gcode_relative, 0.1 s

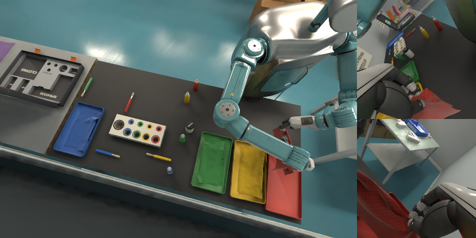R 554 -156 177, 0 0 -100, 35 94 0, 0, tips 16 45 121, 21 59 124, 4 56 124. L 389 -94 176, 0 0 -100, 35 94 0, 0, tips 15 -47 122, 21 -60 125, 4 -63 123. Base. Camera 544 -688 1003, -37 11 -92, 25 97 2

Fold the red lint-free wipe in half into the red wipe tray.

M100 (base) 1.4 0.7 0.1
